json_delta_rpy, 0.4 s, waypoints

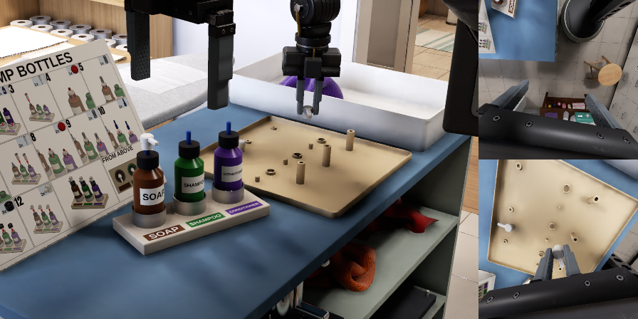R 431 -374 125, 1 -1 -100, -94 -35 0, 20. L 389 359 404, 0 0 -100, -91 42 0, 110. Base. Camera 80 1046 650, 30 -86 -40, -94 -34 3

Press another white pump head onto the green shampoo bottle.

{"right": {"position": {"x": 51.1, "y": 127.3, "z": 55.7}, "rotation": {"roll": 0.2, "pitch": 0.2, "yaw": 14.9}, "grip": 0.00}, "left": {"position": {"x": 0.0, "y": -0.4, "z": 0.2}}}
